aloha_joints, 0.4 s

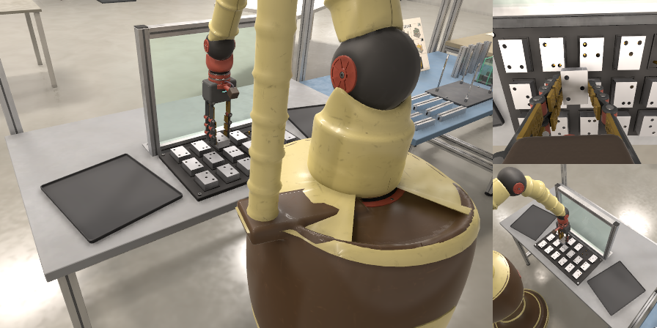R joints -10 29 40 83 1 29 -9, 591 100 86, -1 1 -100, 29 -96 -1, 41. Torso joints 358. Base. Camera -433 364 648, 80 -28 -54, -31 -95 4
[-0.170, 0.498, 0.695, 1.449, 0.024, 0.497, -0.151, 0.31, 0.358, 0.000, 0.000, 0.000]

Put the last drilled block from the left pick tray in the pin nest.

[0.002, 0.603, 0.632, 1.320, 0.009, 0.583, -0.293, 0.23, 0.359, 0.000, 0.000, 0.000]
